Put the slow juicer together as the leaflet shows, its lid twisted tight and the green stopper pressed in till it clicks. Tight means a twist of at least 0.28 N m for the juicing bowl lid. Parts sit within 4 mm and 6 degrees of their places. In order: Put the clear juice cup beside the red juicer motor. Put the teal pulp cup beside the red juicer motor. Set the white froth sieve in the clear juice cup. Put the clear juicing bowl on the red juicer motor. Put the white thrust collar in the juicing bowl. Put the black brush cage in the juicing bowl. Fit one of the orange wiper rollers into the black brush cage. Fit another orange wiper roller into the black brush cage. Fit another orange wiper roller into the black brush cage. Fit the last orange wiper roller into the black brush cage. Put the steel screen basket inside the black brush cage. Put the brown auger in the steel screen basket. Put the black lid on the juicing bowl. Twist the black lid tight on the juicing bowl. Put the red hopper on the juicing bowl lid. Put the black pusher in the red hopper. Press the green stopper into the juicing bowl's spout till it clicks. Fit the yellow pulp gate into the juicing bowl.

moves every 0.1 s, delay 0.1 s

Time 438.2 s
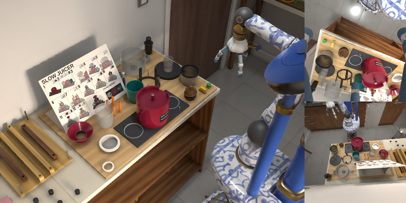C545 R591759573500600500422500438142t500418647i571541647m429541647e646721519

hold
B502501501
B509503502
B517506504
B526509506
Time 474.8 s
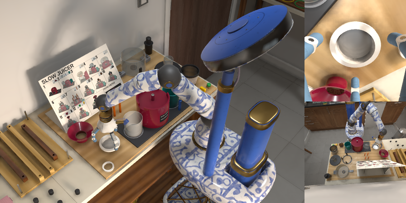C545 R443837528500600500456500410116t500434647i557533647m443533647e512731521

hold
R501506500
R501513500
R501518500
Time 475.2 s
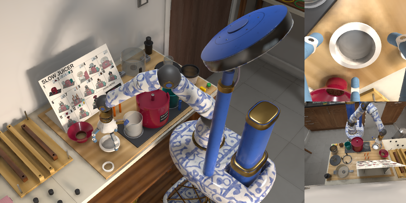C545 R443840528500600500456500410116t500434647i557533647m443533647e511732521

R501518500
R500511500
R500504500
hold
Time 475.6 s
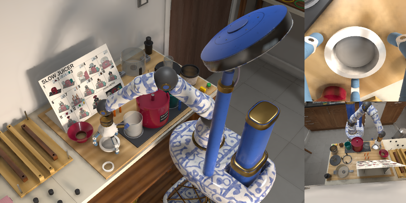C545 R444845528500600500456500410116t500434647i557533647m443533647e509734521

hold
Rt500508500i496498500m504498500
hold
Rt500505500i496498500m504498500
Ri496498500m504498500
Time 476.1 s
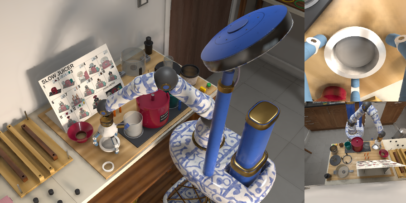C545 R444845528500600500456500410106t500441647i553531647m447531647e509734521

Ri496498500m504498500
Rt500501500i496497500m504498500
Rt500502500i496497500m504498500
Rt500503500i496497500m504497500
Rt500499500i498499500m501499500
Rt500503500i494497500m506497500
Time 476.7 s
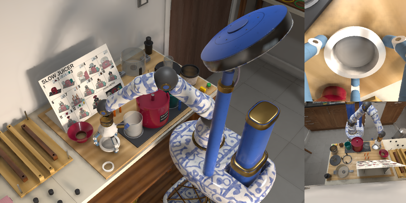C545 R444845528500600500456500410098t500442647i549528646m451528647e509734521

Rt500508500i489494500m510494500
Rt500510500i487493500m513493500
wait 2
R500491501i489494500
R500481501
R502468502500499500500
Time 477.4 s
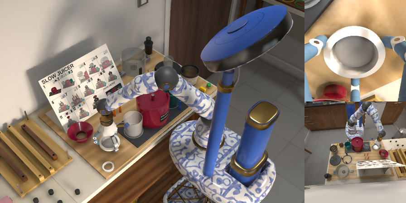C545 R444841528500600500456500410097t500442647i549527647m452528647e511733521

R505459503500496500500
R509453506500492500500
R513453509500489499500
R519458514500486499500
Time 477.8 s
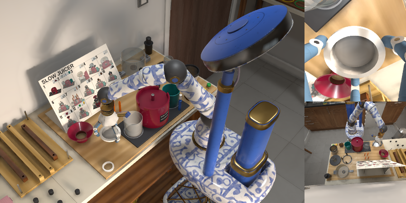C545 R447823531500600500466500406097t500442647i549527647m452528647e520725524

R526465519500483499500
R534477524500482500500
R538488528500483500500
R536496527500485499500
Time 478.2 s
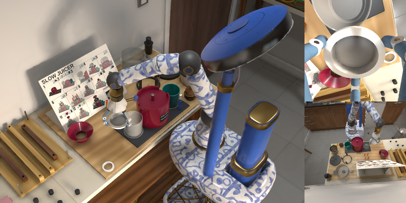C545 R460812540499600500490500401097t500442647i549527647m452528647e535718528

R532500523501487499500
R523506517501490499500
R515509511500493499500
R507508505500496499500
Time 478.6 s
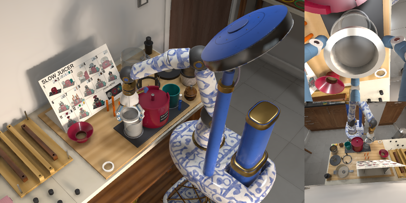C545 R471814547500600500506500400097t500442647i549527647m452528647e542716531

R502503501
Rm511493499
hold
R500500501
R502503502
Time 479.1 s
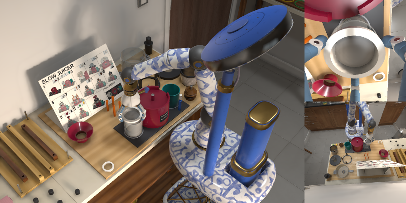C545 R472815548500600500507500400097t500442647i549527647m452528647e542716531

R504507504
R504510504
R502510502
R500510500
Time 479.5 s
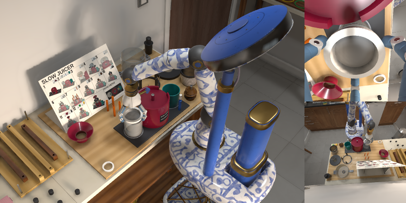C545 R473818549500600500507500400097t500442647i549527647m452528647e541716531

R500510500
R500506500
R500502500500500501500
hold
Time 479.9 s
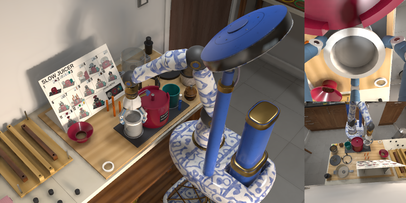C545 R473822549500600500507500400097t500442647i549527647m452528646e540716531

hold
Rt500507500i492495500m508495500
Rt500502500i497498500m503498500
Rt500499500i501500500m499500500
Rt500499500i501501500m499501500
Rt500498500i501501500m499501500
Rt500498500i502501500m498501500
Rt500495500i505503500m495503500
Rt500496500i505503500m495503500
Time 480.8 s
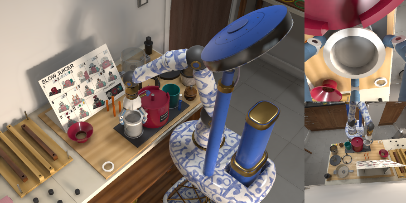C545 R473822549500600500507500400105t500438647i552529647m448530647e540716531

Rt500498500
hold
hold
Ri500501500
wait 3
R500499500
R500495500e499496496
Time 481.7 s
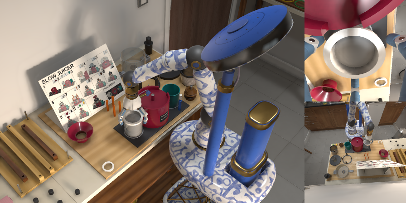C545 R473822549500600500507500400111t500436647i555532647m445532647e540716531

R500487500e499488496
R500479500e500481499
R501474501e502478500
R501475500e502478500
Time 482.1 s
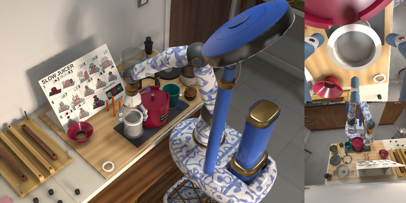C545 R473814549500600500507500400111t500436647i555532647m445532647e541709530

R500477499e500479500
R499480500e498479500
R500486501e495481500
hold
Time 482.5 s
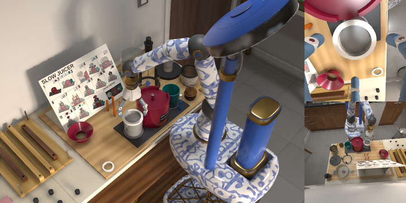C545 R473805549500600500507500400111t500436647i555532647m445532647e540701530

hold
hold
hold
hold
Rt500499500i501501500m499501500
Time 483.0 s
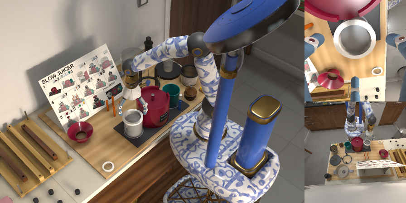C545 R473805549500600500507500400112t500436647i555532647m445532647e540700530

Rt500490499i509505499m491506499
Rt500475494i523513494m477514494
Rt500465487i533519486m467519486
Rt500469484i531518483m469517483
Rt500479486m481511487
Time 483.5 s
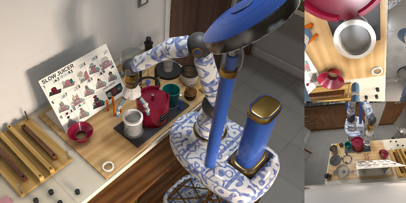C545 R473805549500600500507500400142t500406638i582547639m418547639e540700530

Rt500490493m491505493
Rt500493493
hold
hold
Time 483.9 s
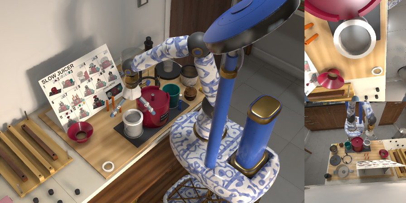C545 R473805549500600500507500400142t500391628i595555629m404555629e540700530

R500498510500501500500t500504503i496498503m504498503
R499496522501503501500t500509508i491495506m510495507
R499494537502504501500t500512510i490494508m511494508
R498493548502505502500t500506505i491495506m509495506
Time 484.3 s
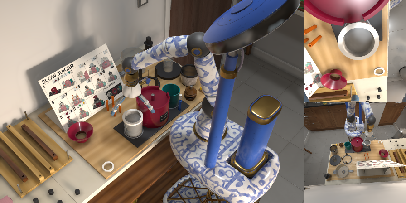C545 R473804555499600501504501400142t500397632i589552633m411552633e539700532

R498492555503506502500t500506504i497498501m502498501
R498491557503507502500i498499501m503498502
R499491557503507502500t500502501i496498503m504498503
R499492557503507502500t500503502i492495506m508495505
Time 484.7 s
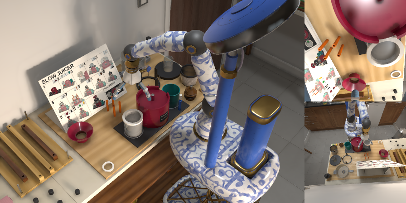C545 R472801578497600504495504400142t500404638i584548637m416548637e535702537

R498492556503506502500t500499500i501500500m499500500
R498491556503506503500t500503502i498498501m503498502
R498491556503506503500t500499500i503502498m497502498
R499492556503507503500
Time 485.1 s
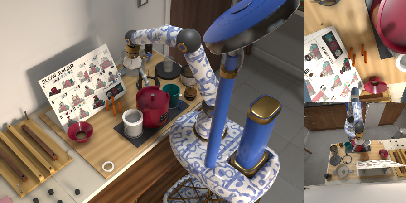C545 R472797602494600508486507401142t500406639i580546640m420546640e529706545

R499492556503507503500
R498492556503507503500
R498493556503506503500e484518525
R498497556503506503500
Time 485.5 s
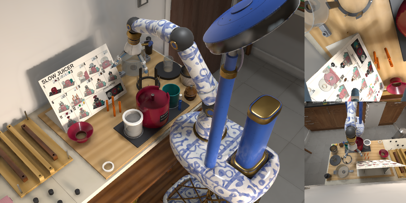C545 R472794626492599512476510403142t500405639i582547639m418547638e523713556

R498503556503507503500
R499509556503507504500
R498517553503507504500
R498524550503507504500
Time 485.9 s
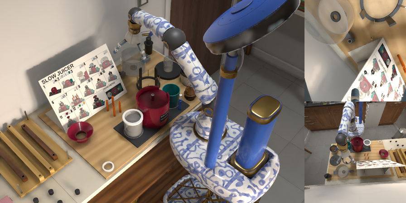C545 R472796650489598516466511407142t500405639i582547639m418547638e518725571

R498530546503507504500
R499532543503506503500
R499527533502505503500
R499519522502503502500
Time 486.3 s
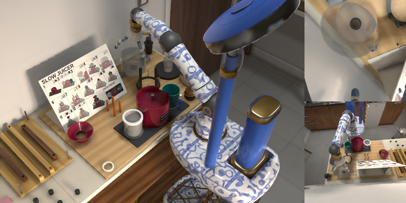C545 R472808669487597520457513410142t500405639i582547639m418547638e517740585

R499510511
R499503504501501501500
hold
hold
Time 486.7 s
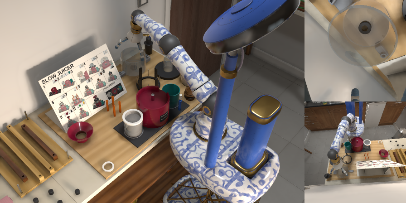C545 R472812673486597521455513412142t500405639i582547639m418547638e517743587

hold
hold
R498507499
R498514499
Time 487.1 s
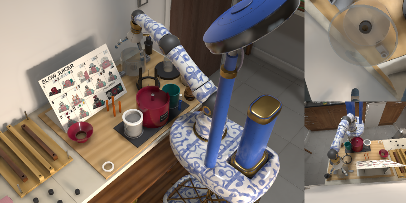C545 R471812673486597522455513412142t500405639i582547639m418547638e516743587

R498522499
R499526500
R500529500
R501527500
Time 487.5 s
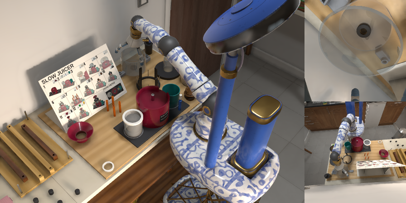C545 R471824673486597521455513412142t500405639i582547639m418547638e515746588

R500517499
R500506499
hold
hold
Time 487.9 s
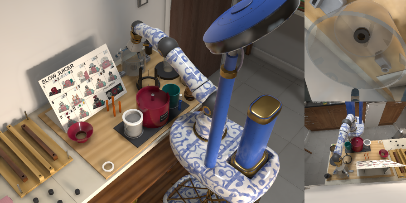C545 R471827673486597522455513412142t500405639i582547639m418547638e515747588

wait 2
Rt500507505i496497504m503498503
hold
Rt500507504i495497504m504498503
Rt500505502i493496504m505497503
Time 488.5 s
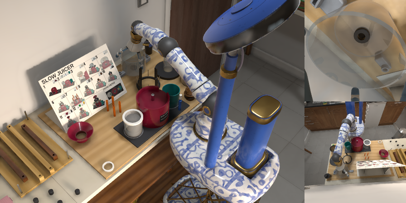C545 R471827673486597522455513412142t500411643i578545642m421546641e515747588

Rt500504502i493496504m505497503
Rt500502501m504498503
Rt500502501i500501500
Rt500497498i501501499m503498502
Rm504498502
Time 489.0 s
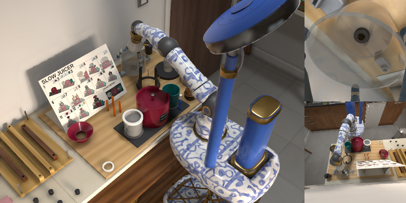C545 R471827673486597522455513412142t500414645i574543645m425543644e515747588

Rm504498502
Rt500503502i499499501m501500501
Rt500511504i490494504m509495503
Rt500517506i481489507m518490506
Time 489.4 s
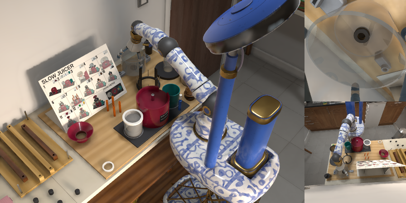C545 R471827673486597522455513412142t500415645i573542645m428542646e515747588

Rt500520506i476486507m524486507
Rm523486506
hold
Rt500518505
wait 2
R500491500e499498497
R500479500
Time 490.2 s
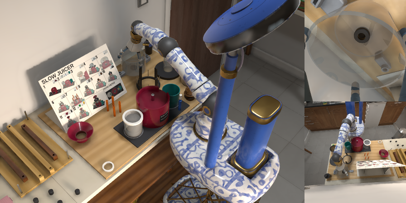C545 R471827673486597522455513412142t500416645i571541646m430541646e515747588

R500464498
R503454495
R504447491
R504446486
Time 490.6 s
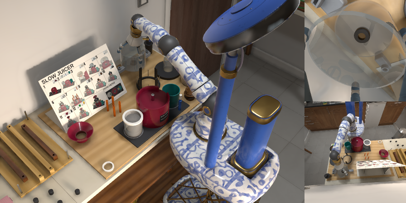C545 R471812671486597522455513412142t500417645i571541646m430541646e517739585

R505447482
R506448479
R508452473
R511458466e510464466
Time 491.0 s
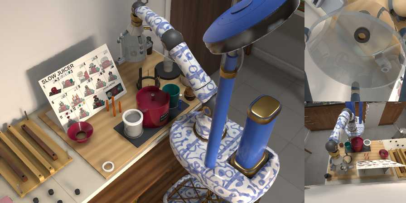C545 R473790663486597522455513412142t500417645i571541646m430541646e521726576

R513469458
R514479451
R516490448
R517497447
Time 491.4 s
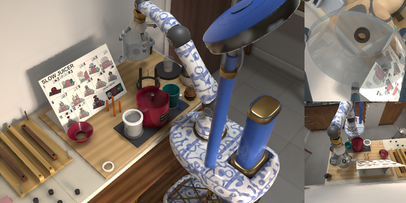C545 R478779645485596522455513412142t500417645i571541646m430541646e528710558

R517501446
R517502445
R516501446
R516501447
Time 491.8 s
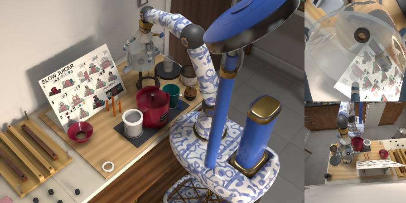C545 R485779623485596522455514412142t500417645i571541646m430541646e543700542

R516501446
R517501445
R516501446
R516502447
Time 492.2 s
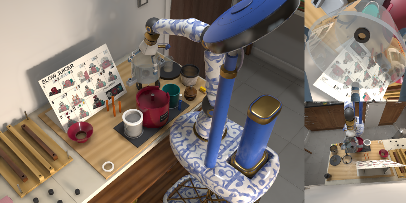C545 R491780600485596522455514412142t500417645i571541646m430541646e561696533

R516502448
R515501450
R512500459
R508500472e520503498
